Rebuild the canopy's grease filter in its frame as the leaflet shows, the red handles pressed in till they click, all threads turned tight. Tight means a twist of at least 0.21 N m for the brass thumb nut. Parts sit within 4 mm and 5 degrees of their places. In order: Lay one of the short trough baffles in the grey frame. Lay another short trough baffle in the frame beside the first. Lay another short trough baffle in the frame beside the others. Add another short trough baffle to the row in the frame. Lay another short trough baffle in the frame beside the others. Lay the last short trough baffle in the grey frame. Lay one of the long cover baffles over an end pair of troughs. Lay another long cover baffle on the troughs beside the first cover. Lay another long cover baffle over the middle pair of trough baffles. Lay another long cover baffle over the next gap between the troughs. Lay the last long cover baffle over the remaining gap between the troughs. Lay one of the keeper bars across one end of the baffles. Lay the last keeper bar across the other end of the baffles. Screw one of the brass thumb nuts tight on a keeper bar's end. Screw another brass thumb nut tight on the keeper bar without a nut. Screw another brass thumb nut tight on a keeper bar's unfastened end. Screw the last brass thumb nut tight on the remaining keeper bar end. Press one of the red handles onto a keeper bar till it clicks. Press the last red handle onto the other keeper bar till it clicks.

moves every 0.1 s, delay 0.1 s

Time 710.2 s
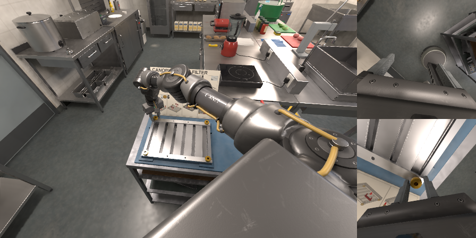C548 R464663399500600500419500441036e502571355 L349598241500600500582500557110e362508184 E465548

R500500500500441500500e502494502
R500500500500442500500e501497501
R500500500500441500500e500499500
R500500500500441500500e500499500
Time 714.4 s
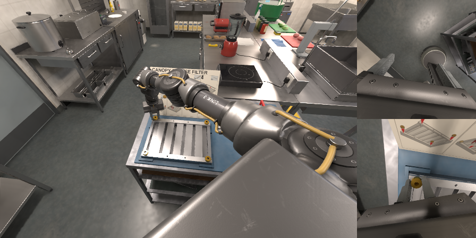C548 R464663399500600500599500516027e499574353 L349598241500600500582500557110e362508184 E465548

R500500499500558500500e500501500
R500500499500558500500e499501499
R500500499500558500500e500500500
R500500499500558500500e500500500
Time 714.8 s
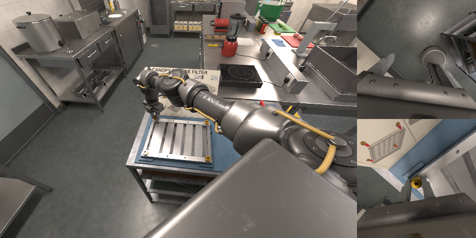C548 R464663399500600500579500439027e499574353 L349598241500600500582500557110e362508184 E465548

R500500499500558500500e500500500
R500500499500559500500e499501499
R500500499500558500500e500500500
R500500499500558500500e500500500
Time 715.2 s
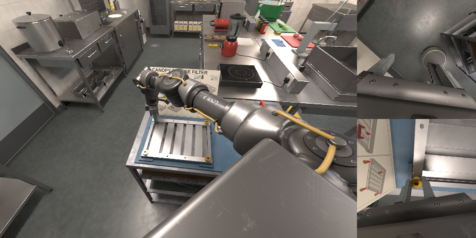C548 R464663399500600500509500400027e499574353 L349598241500600500582500557110e362508184 E465548

R500500499500558500500e500500500
R500500499500558500500e499501499
R500500499500558500500e499501499
R500500499500558500500e500500500
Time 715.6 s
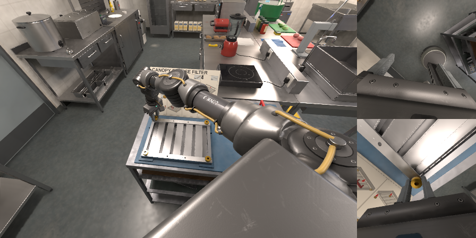C548 R464663399500600500433500425027e499574353 L349598241500600500582500557110e362508184 E465548

R500500499500554500510e499501499
R500500499500536500509
R500500499500515500500
R500500500
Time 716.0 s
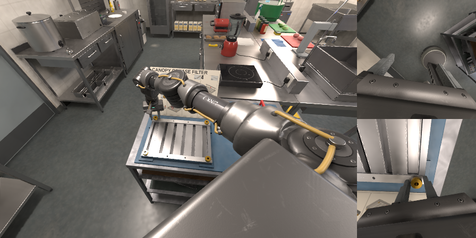C548 R464663399500600500401500483034e498574352 L349598241500600500582500557110e362508184 E465548

R500500500500496500500
R500500501500476500500
R500500501500456500500
R500500500500444500500
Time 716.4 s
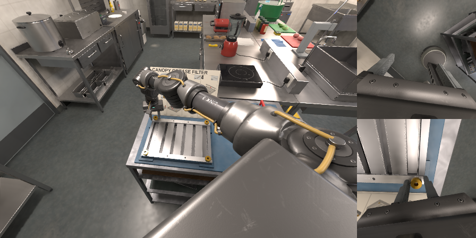C548 R464663399500600500403500478036e499574352 L349598241500600500582500557110e362508184 E465548

R501499500500441500500e512485510
R501499500500441500500
R501500500500441500500
R500500500500442500500e502496501
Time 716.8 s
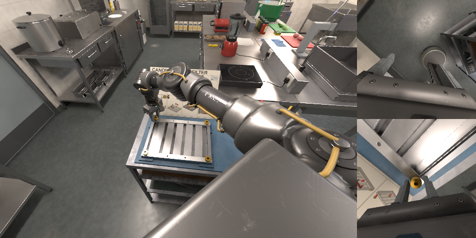C548 R464663399500600500441500419036e503569356 L349598241500600500582500557110e362508184 E465548

R500500500500442500500
R500500500500442500500e500501500
R500500500500441500500e500502499
R500500500500441500500e500502499
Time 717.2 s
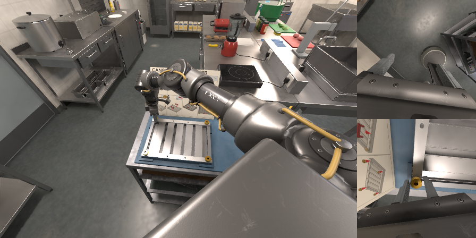C548 R464664399500600500530500405036e503567356 L349598241500600500582500557110e362508184 E465548

R500500500500441500500e500500500
R500500500500442500500e500501500
R500500500500441500500e500501500
R501500500500441500500e500500501
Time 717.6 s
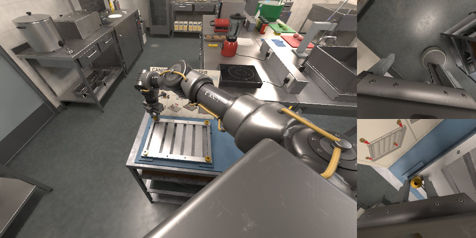C548 R464664399500600500586500450036e503568356 L349598241500600500582500557110e362508184 E465548

R500500500500441500500e500499500
R500499500500441500500e500499500
R500499500500441500500e499500500
R500500500500441500500e500500500
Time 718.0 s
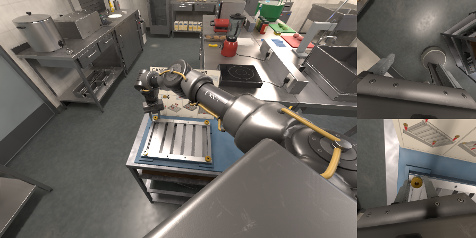C548 R464663399500600500592500540036e503568356 L349598241500600500582500557110e362508184 E465548

R500500500500441500500e500500500
R500500500500441500500e501499500
R501500500500441500500e501500500
R501500500500441500500e500501500
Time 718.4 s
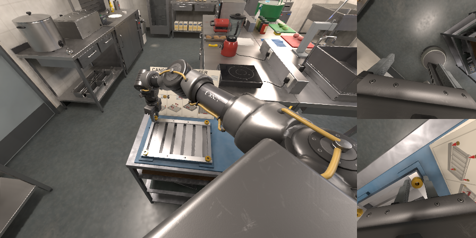C548 R464663399500600500531500595036e503567356 L349598241500600500582500557110e362508184 E465548

R500500500500441500500e500500500
R500500500500441500500e500499501
R500500500500445500464
R500500500500464500500
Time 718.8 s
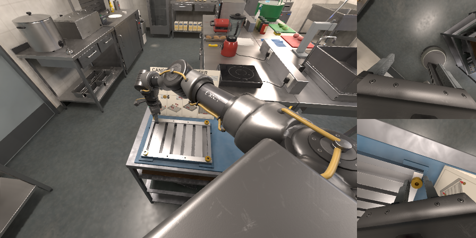C548 R464664399500600500450500587036e503568356 L349598241500600500582500557110e362508184 E465548

R500500500500485500500
R500499499
hold
hold
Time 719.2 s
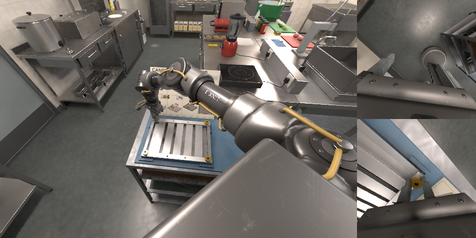C548 R464664399500600500425500566027e503566357 L349598241500600500582500557110e362508184 E465548

hold
hold
hold
R500499499499523500500
R500499499499546500500
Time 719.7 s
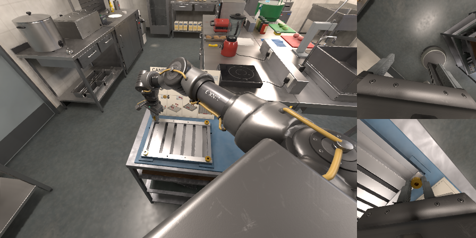C548 R464664399500600500426500568027e504566357 L349598241500600500582500557110e362508184 E465548

R500499499500558500500
R500499499500559500500
R500499499500559500500
R500499499500559500500
